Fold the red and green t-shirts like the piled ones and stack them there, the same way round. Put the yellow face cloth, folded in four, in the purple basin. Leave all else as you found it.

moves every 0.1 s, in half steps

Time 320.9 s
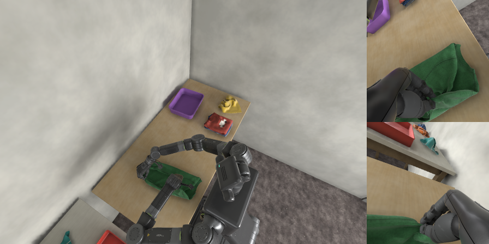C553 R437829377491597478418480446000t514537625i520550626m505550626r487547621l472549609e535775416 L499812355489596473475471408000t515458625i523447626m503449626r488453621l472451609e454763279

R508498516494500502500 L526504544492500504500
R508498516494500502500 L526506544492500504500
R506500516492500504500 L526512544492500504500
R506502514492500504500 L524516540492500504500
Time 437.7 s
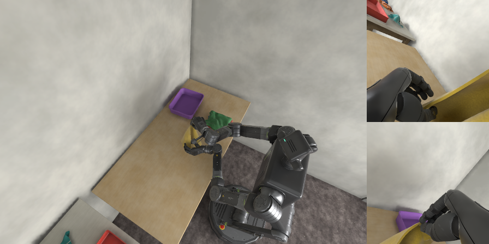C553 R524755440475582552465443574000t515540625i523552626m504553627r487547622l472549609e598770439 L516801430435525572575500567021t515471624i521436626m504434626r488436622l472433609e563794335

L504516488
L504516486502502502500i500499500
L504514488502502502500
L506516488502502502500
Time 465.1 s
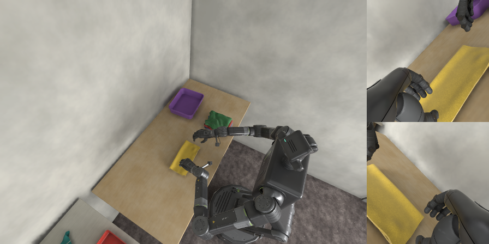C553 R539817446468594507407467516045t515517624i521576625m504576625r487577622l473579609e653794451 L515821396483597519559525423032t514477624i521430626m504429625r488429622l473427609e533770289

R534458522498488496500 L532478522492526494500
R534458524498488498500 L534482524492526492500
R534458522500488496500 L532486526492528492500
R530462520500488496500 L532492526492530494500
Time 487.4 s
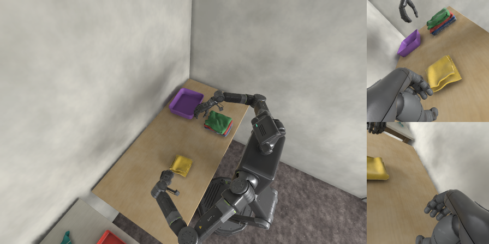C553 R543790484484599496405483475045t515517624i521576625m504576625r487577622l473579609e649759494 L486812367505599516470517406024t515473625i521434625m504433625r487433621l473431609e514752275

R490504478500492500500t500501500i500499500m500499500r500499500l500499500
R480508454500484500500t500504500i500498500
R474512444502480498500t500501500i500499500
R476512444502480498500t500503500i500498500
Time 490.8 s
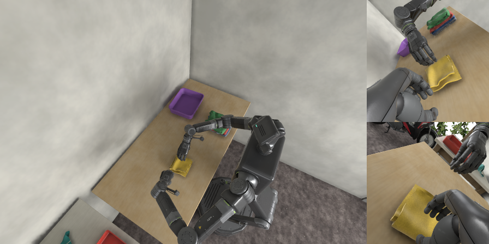C553 R512826417497600494460493409043t515518624i521576625m504576625r487576622l473578609e593784467 L486812367505599516470517406024t515473625i521434625m504433625r487433621l473431609e514752275

R502518500
R502528500
R500530500
R500528500
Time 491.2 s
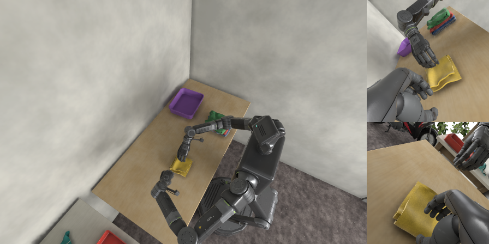C553 R512832417497600494460493409043t515518624i521576625m504576625r487576622l473578609e594786466 L486812367505599516470517406024t515473625i521434625m504433625r487433621l473431609e514752275

R502528500
R502530502
R502530502
R502524500500500500500
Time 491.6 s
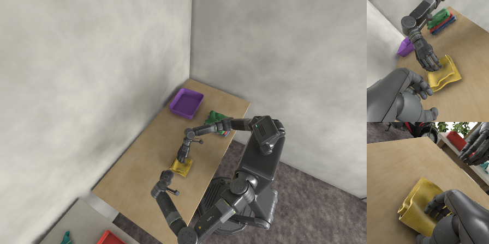C553 R511838416497600493460492409042t515518624i521575625m504575624r487576622l473578609e594787464 L486812367505599516470517406024t515473625i521434625m504433625r487433621l473431609e514752275

R502512502m500500501
R504508504r500501500
R502506504
Rm500501501
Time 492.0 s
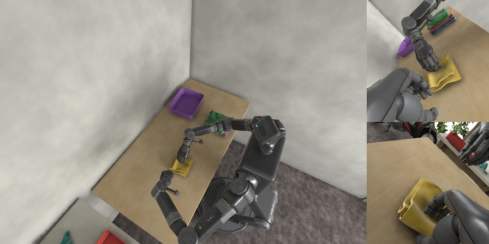C553 R511838416496600492460492409042t515518624i521575625m504575625r487575622l473578609e594788463 L486812367505599516470517406024t515473625i521434625m504433625r487433621l473431609e514752275

hold
R504506504r501502500
Ri499501501m500502502
R502506502
R502504502
hold
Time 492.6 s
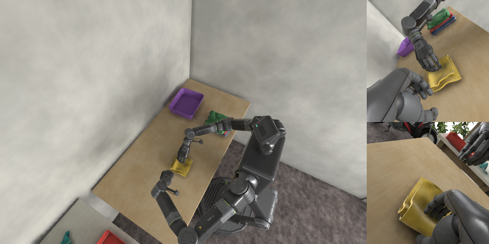C553 R511837416497600493460492409042t515518624i521575626m504575626r488577622l473578609e594787464 L486812367505599516470517406024t515473625i521434625m504433625r487433621l473431609e514752275

Rr499500500
Rm500502500
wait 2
Rt500504500i500494500m500495500r500495500l500495500
hold
Rt500504500i500493499m500495500r500495500l500495500
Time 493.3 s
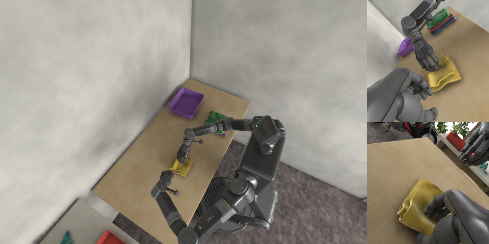C553 R511837416496600493460492409036t515521624i521572626m504572625r487573622l472573609e594787464 L486812367505599516470517406024t515473625i521434625m504433625r487433621l473431609e514752275

Rt500504500i500492499m500495500r500495500l500495500
Rm500495500r500495500l500495500
Rt500503500m500495500r500495500l500495500
Rt500504500i500495500m500495500r500495500l500495500
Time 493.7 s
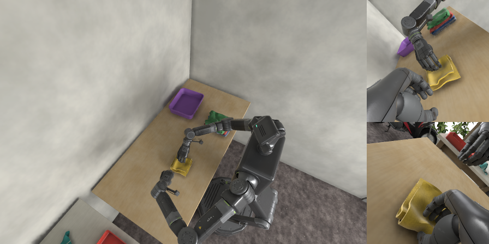C553 R511837416496600493460492409029t515524624i521568625m504567625r487567622l472568609e594787463 L486812367505599516470517406024t515473625i521434625m504433625r487433621l473431609e514752275

Ri500495500m500495500r500495500l500495500
Rt500504500i500494500m500495500r500494500l500495500
Rt500505500i500493500m500494500r500494500l500495500
R506506506i500492499m500494500r500494500l500495500
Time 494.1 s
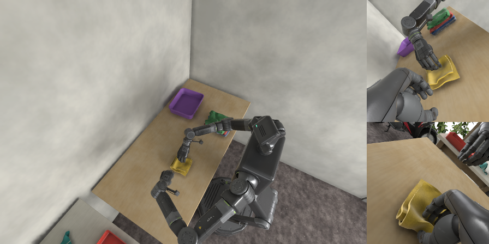C553 R511837416496600493460492409023t515526625i521565627m504563626r487561622l472562609e594787463 L486812367505599516470517406024t515473625i521434625m504433625r487433621l473431609e514752275

Rt500506500i500498499m500494500r500494500l500495500
R504506506t500507500m500493499r500494499l500495500
R504506504t500507499m500493499r500494499l500495500
R504506504t499507499m500498499r500494499l500495500
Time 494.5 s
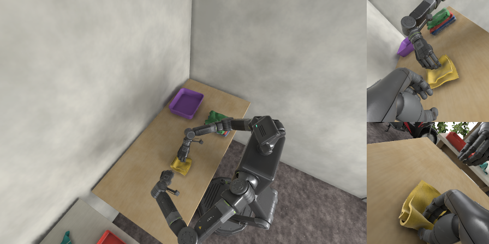C553 R511837416496600493460492409015t516531625i521563625m504559626r487555622l472555609e594787464 L486812367505599516470517406024t515473625i521434625m504433625r487433621l473431609e514752275

Rt499507499r500495500l500495500
Rr500495500l501495500
Rt499506500r500495500l501496500
Rt499507500r500495499
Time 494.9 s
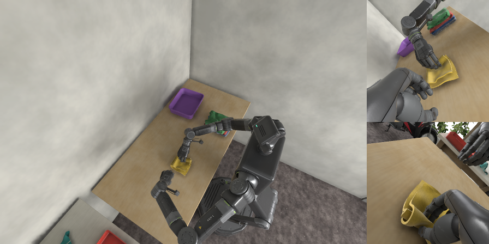C553 R511837416497600493460492409013t516534625i521564625m504560626r487551622l473550609e594787464 L486812367505599516470517406024t515473625i521434625m504433625r487433621l473431609e514752275

Rt500509497i500496499m500497499r501505499l500507500
Rt501522492i500489497m501492498r501504499l500507500
R504504504t503532485i499482494m501489496l500505500
Rt503532484i499481493m501488495
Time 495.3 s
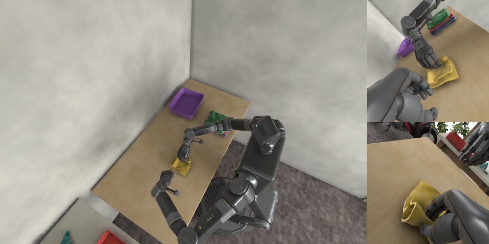C553 R511837416497600493460492409007t516539624i521562625m504560626r488554621l473555609e594787464 L486812367505599516470517406024t515473625i521434625m504433625r487433621l473431609e514752275

R504506504i499482494
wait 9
R504504502
hold
hold
R504506504
hold
hold
hold
R502490502
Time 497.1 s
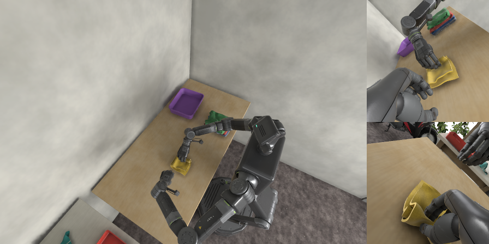C553 R511837416497600493460492409006t516539624i521561625m504560626r488554621l473555609e594787464 L486812367505599516470517406024t515473625i521434625m504433625r487433621l473431609e514752275

R504480502502498498500
R504474502502500498500
R504468500502500498500r500499500
R502466496504500498500
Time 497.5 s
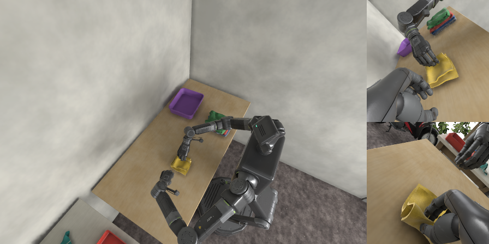C553 R512831416498600494460494408006t516539624i521561625m504560626r488554622l473555609e593786465 L486812367505599516470517406024t515473625i521434625m504433625r487433621l473431609e514752275

R500468494504502498500
R498468492
R498468492502502498500
R498470490
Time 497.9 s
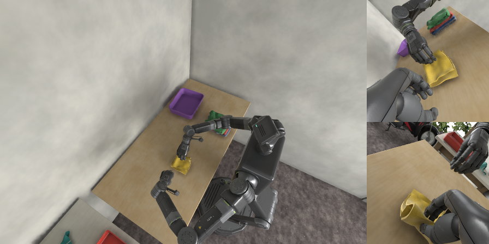C553 R511825415499600496459496409006t516539624i521561625m504559626r488554622l473555609e591783466 L486812367505599516470517406024t515473625i521434625m504433625r487433621l473431609e514752275

R498472490504500500500
R500482494502500500500
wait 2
R502498500
hold
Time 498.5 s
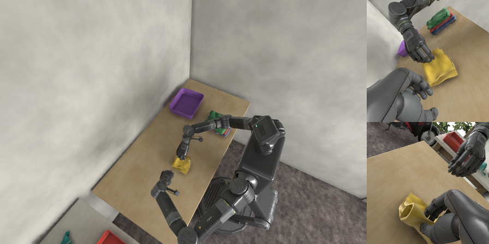C553 R510822413500600497459497409006t516539624i521561625m504559625r488554622l473555609e589782466 L486812367505599516470517406024t515473625i521434625m504433625r487433621l473431609e514752275

hold
R504496502
hold
hold
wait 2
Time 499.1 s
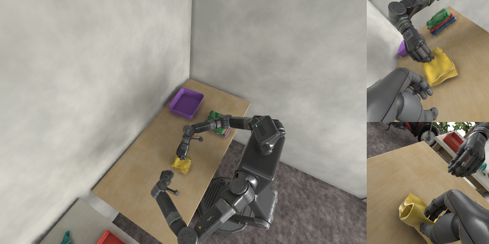C553 R511822414500600497459497409006t516539624i521561625m504559625r488554622l473555609e589782466 L486812367505599516470517406024t515473625i521434625m504433625r487433621l473431609e514752275

R496482490500502502500
R490464482498504502500
R490454482496504502500
R494452488496504502500
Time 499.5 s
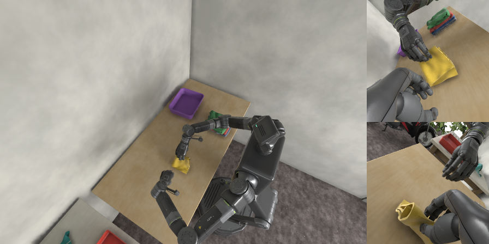C553 R509816411498600496457495410006t516539624i521561625m504559626r488554622l473555609e587781465 L486812367505599516470517406024t515473625i521434625m504433625r487433621l473431609e514752275

R498450492496504504500
R500450498496504504500
R500450508496504504500
R500450514496506504500
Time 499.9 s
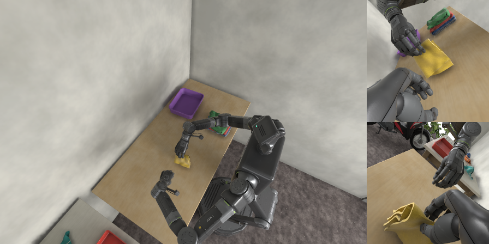C553 R508806410495600493454492411006t516539624i521561625m504560626r488554622l473555609e586778467 L486812367505599516470517406024t515473625i521434625m504433625r487433621l473431609e514752275

R500454520498508504500
R498458528498508504500
R496462534498506504500
R496464538498506504500
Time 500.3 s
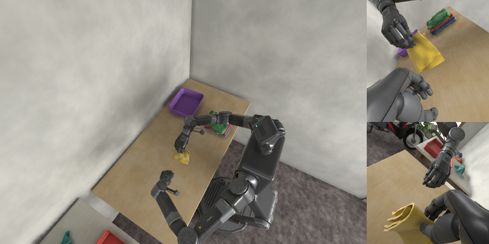C553 R507797416492599492450489414006t515539624i521561625m504560626r488554622l473555609e588776471 L486812367505599516470517406024t515473625i521434625m504433625r487433621l473431609e514752275

R496468538500506504500m500488495
R496470540500506502500
R496472542500504502500
R496476544498504504500
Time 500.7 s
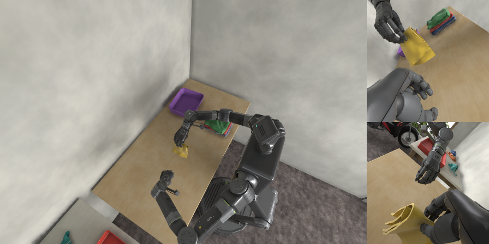C553 R505791424489599492447487416006t515539624i521561625m504560626r488554622l473555609e589772474 L486812367505599516470517406024t515473625i521434625m504433625r487433621l473431609e514752275

R496480548500506504500
R496482548500508504500
R496484548502506504500
R498486548502506504500
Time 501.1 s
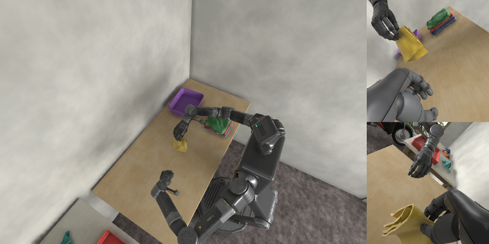C553 R504787434486599492444486419006t515539624i521561625m504560626r488554622l473555609e591770477 L486812367505599516470517406024t515473625i521434625m504433625r487433621l473431609e514752275

R498488548
R498488548500506502500
R498490548502506504500
R498492550
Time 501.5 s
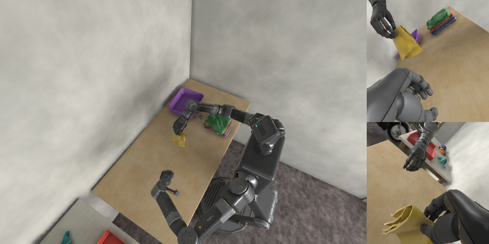C553 R503785444484598493441485421006t515539624i521561625m504560626r488554622l473555609e594769480 L486812367505599516470517406024t515473625i521434625m504433625r487433621l473431609e514752275

R498490550502504502500
R498490550500504502500
R500492548500504502500
R500494550502504504500
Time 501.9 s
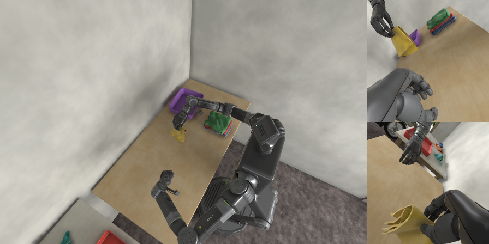C553 R502784455482598494439484422006t514539624i521561625m504560626r488554622l473555609e595767482 L486812367505599516470517406024t515473625i521434625m504433625r487433621l473431609e515752274

R500494550502504504500
R500494548500504502500
R500494550500504502500
R498494550502504502500
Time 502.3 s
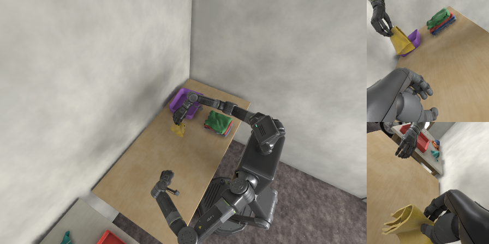C553 R502783466480598495437484424006t514539624i521561625m504560626r488554622l473555609e596765484 L486812367505599516470517406024t515473625i521434625m504433625r487433621l473431609e515752274

R498494550502504502500e502482510
R500496548502504502500
R500496550502504502500
R500496546
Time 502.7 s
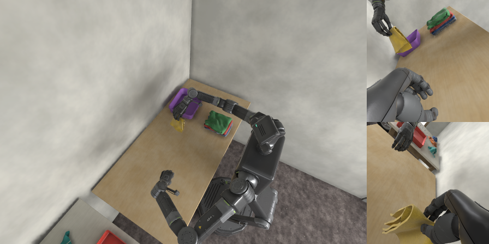C553 R501783477479598497435484426006t514539624i521561625m504560626r488555622l473555609e596762485 L486812367505599516470517406024t515473625i521434625m504433625r487433621l473431609e515752274

R500496528500502502500
hold
hold
hold
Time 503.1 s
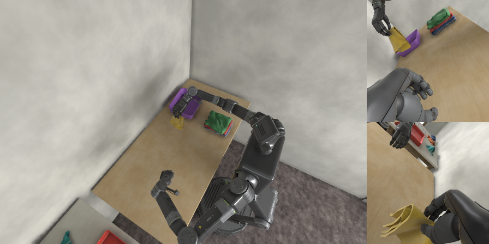C553 R501782480478598497435483426006t514539624i521561625m504560626r487555622l473555609e596761486 L486812367505599516470517406024t515473625i521434625m504433625r487433621l473431609e515752274

hold
hold
hold
hold
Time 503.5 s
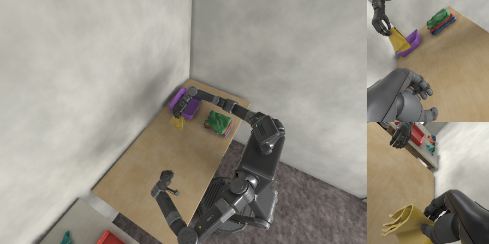C553 R501782480478598497435483426006t514539624i521561625m504560626r487555622l473555609e596761486 L486812367505599516470517406024t515473625i521434625m504433625r487433621l473431609e515752274

B500497501
B500490504
B500480508
B501470511
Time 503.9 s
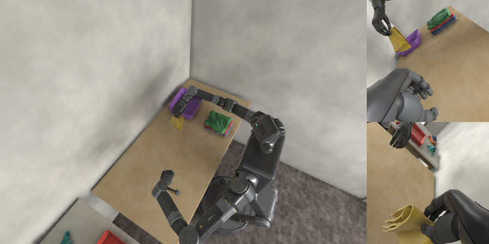C553 R501782481478598497436484425006t514539624i521561625m504560626r488555622l473555609e597761489 L488813368505598517471518406024t515473625i521434625m504433625r487433621l473431609e518752277

B501462514
B501454517
B502448520
B502442523
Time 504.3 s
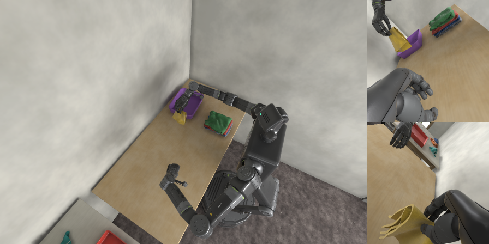C553 R505782494478598496439483422006t514539624i521561625m504560626r488555622l473555609e600761506 L497812380504599517476517405024t515473625i521434625m504433625r487433621l473431609e531752290

B502438524
B502435525
B502435525
B502434526
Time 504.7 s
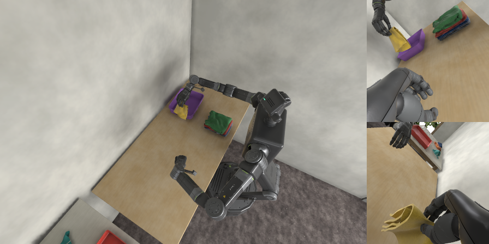C553 R508782511479598494445483418006t515540624i521561625m504560626r488554622l473555609e602761529 L510812397503599517483517403024t515473625i521434625m504433625r487433621l473431609e550752309

B503435525
R502498502 B502438523
B502442522
B502448520
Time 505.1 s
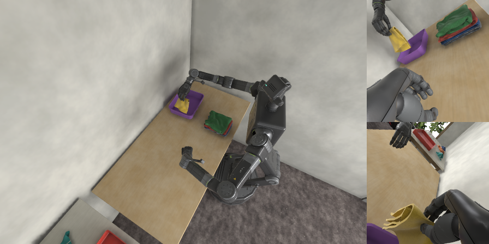C553 R511783528479598492452483414006t515540624i521561625m504560626r488554622l473555609e603761553 L520812414501599517490517402024t515473625i521434625m504433625r487433621l473431609e567752329

Rt504530485 B501455517
B501462515
B501470512
B500479508
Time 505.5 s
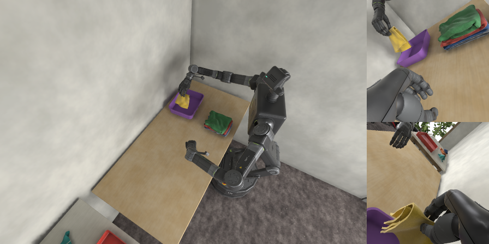C553 R512782539479597491456483412006t515540624i521561625m504560626r488554622l473555609e602761568 L526812425500599517495517402024t515473625i521434625m504433625r487433621l473431609e577752343

B500489504
hold
hold
hold
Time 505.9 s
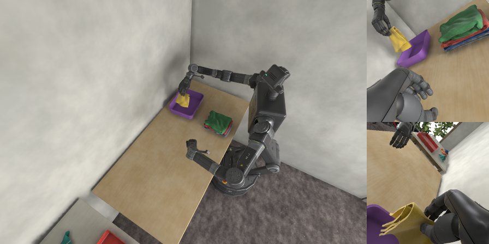C553 R511782540480598492456483412006t516540624i521561625m504560626r488554622l473555609e602761570 L527812426500599517496517402024t515473625i521434625m504433625r487433621l473431609e579752345

hold
hold
hold
hold
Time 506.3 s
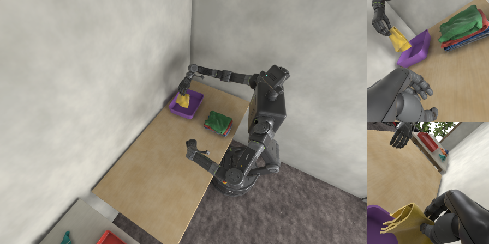C553 R512782540480598492456483412006t516540624i521561625m504560626r488554622l473555609e602761570 L527812427501599517496517402024t515473625i521434625m504433625r487433621l473431609e579752345

hold
hold
hold
hold
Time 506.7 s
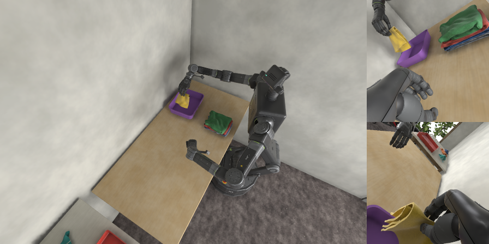C553 R511782540480598492456483412006t516540624i521561625m504560626r488554622l473555609e602761570 L527812426501599517496517402024t515473625i521434625m504433625r487433621l473431609e579752345

hold
hold
hold
hold
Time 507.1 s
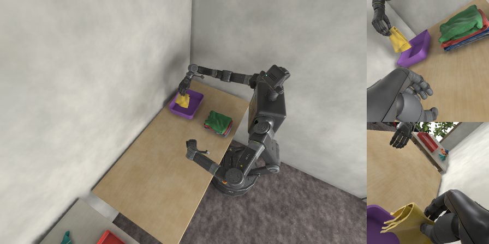C553 R512782540480598492456483412006t516540624i521561625m504560626r488554622l473555609e602761570 L527812426500599517496517402024t515473625i521434625m504433625r487433621l473431609e579752345

hold
hold
hold
hold
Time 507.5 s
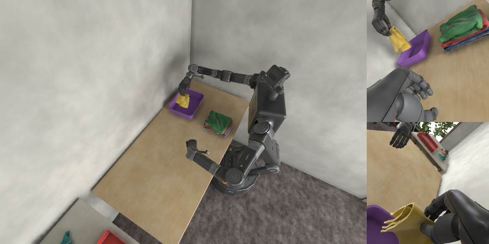C553 R511782540480598492456483412006t516540624i521561625m504560626r488554622l473555609e602761570 L527812426501599517496517402024t515473625i521434625m504433625r487433621l473431609e579752345

hold
hold
hold
hold
